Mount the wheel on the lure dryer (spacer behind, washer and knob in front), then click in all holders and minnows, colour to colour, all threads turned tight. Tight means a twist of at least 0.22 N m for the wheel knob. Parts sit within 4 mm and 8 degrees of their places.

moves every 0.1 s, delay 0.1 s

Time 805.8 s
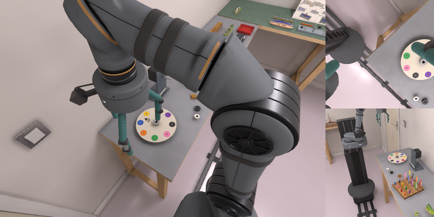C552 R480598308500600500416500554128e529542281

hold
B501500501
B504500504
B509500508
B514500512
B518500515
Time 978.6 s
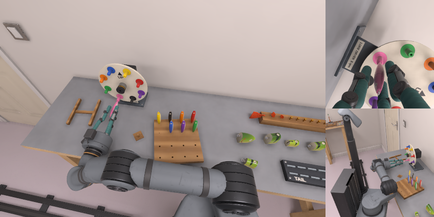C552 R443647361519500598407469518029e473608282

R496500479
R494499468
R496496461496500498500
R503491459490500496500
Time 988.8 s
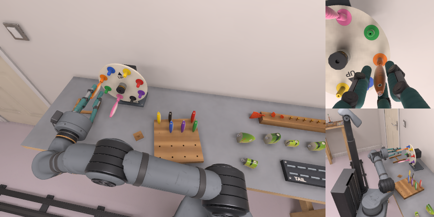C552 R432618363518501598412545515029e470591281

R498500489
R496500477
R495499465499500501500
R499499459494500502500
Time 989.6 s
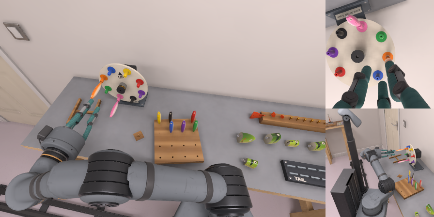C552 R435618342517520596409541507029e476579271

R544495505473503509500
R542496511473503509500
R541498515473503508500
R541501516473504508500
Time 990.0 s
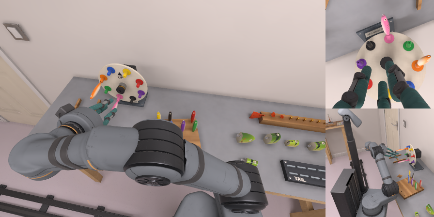C552 R453616342514557581404529496029e500562277

R541503516473504508500
R540507514473504507500
R540510512473504507500
R540514510474505507500
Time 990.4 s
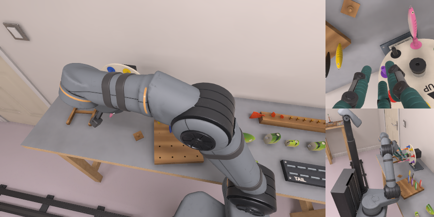C552 R471618349510586551402516492029e518554289

R540516506474505506500
R536517502476504505500
R530517501479503505500
R523516500485502503500
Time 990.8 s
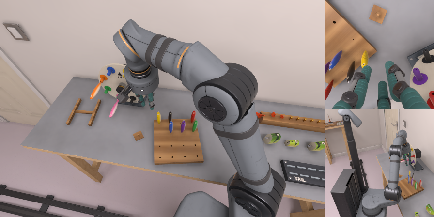C552 R488624352503599515400504495029e528554301

R516513499493501501500
R509508498498500500500
hold
hold
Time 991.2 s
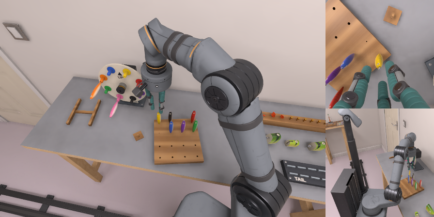C552 R495629352500600500400500497029e533556306

hold
hold
R500506500
R500514501499500500496
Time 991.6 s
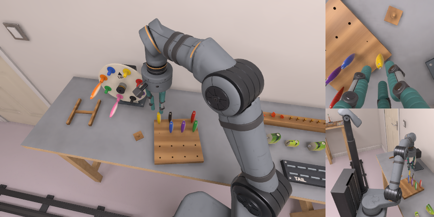C552 R495630352500600501400500497029e533556306

R500524502
R500532501
R500533500e502512503
R500529500
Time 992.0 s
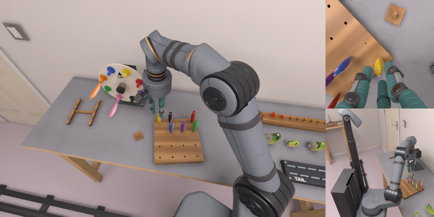C552 R495639352500600499400500497025e533559308

R500520500
R500511499500500500475
R500505500
R500502500
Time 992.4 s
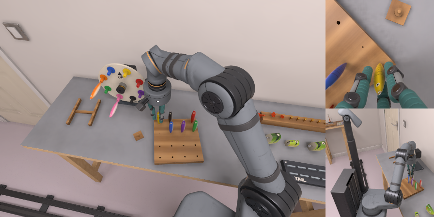C552 R495649352500600499400500497025e533562309

hold
hold
hold
hold
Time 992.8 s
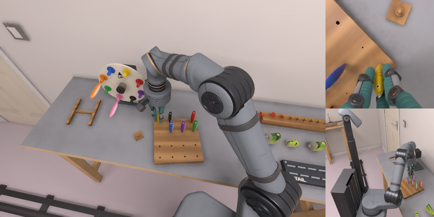C552 R495649352500600500400500497016e533563309

R500494500
R500488500
R499482500501500500500
R498478500503500500500
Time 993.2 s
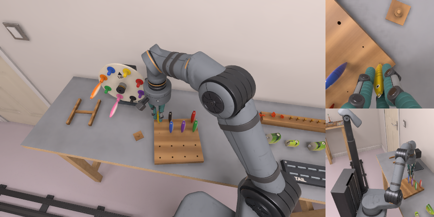C552 R495647352500600500400500497016e533562308

R494475499510500498500
R491475497518500496500
R487475493523500495500
R483475491525500495500
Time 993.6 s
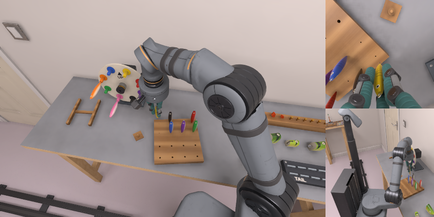C552 R493636352503599514400503497016e534556300

R481477490527500495500
R479479489527500495500
R477480488526500495500
R476480489526501495500
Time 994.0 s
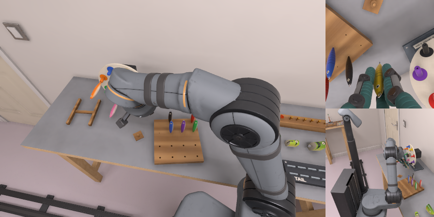C552 R485626347509585551401511500016e531552286

R475481492527501495500
R473482494527500495500
R472481497527500495500
R472481500528501495500
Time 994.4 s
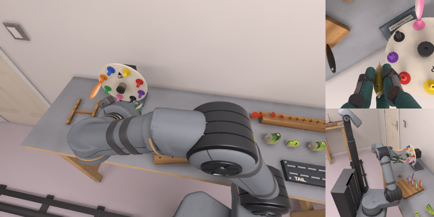C552 R474618343514558580402517506016e519555277

R473482506528501495500
R475483511527500495500
R481485515523500495500
R487489517519501496500
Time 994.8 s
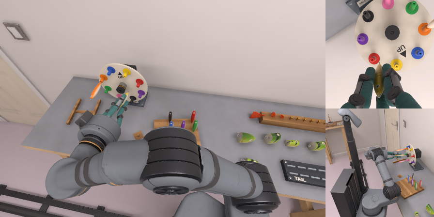C552 R462609345517521596403520513016e501565273

R494494517512501497500
R499497515506500498500
R502499509
Re502505501
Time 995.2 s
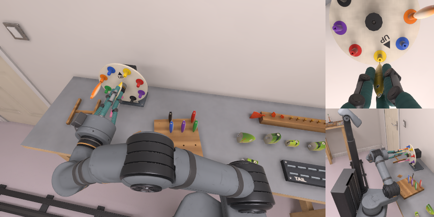C552 R458606351518501598404521518016e494572276

R500501500500500500500
hold
hold
R501500502
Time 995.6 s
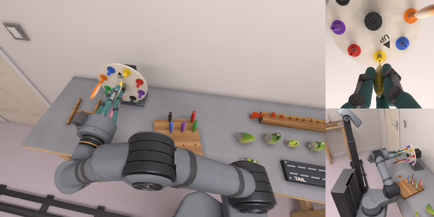C552 R458606352518500598404521518016e494573276

R500500504500501500500
R500501505
R500501505
R501500506
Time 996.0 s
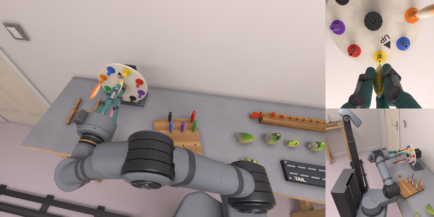C552 R459606353519500598404521519016e493574277

R502500507
R502500510
R502500511
R502500508
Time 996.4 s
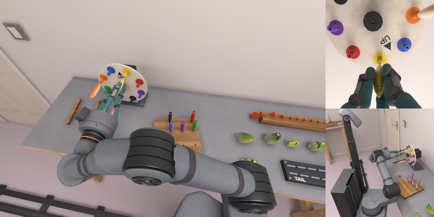C552 R459606357519500598404521519016e494574279

hold
hold
R500500502
R502501507
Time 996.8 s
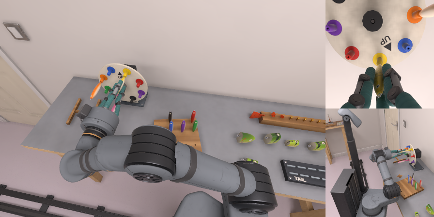C552 R460606358519500598404521519016e495574280

R504501512
R506501517
R507502520
R507502520
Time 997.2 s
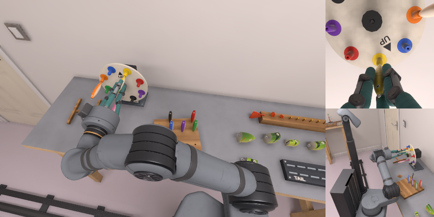C552 R460606360519500598404521518016e495574282

R507502519
R505502514
R503501507
R502501502
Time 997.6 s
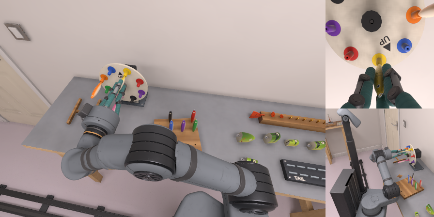C552 R459606360518500598404521518016e495574281

R501501498
R501501497
hold
hold
R500500498500501500513
